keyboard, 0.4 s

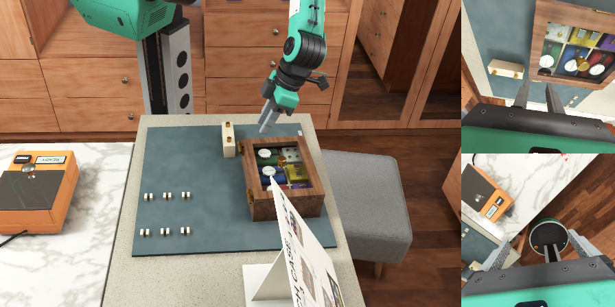R -576 448 925, 0 100 0, -84 0 54, 110. L 89 647 848, -37 93 -4, 9 -1 -100, 30. Base. Camera 796, 1 66 75, 100 -1 0

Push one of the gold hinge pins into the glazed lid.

L> a38 f8 w77 k2 e1 j22 x3
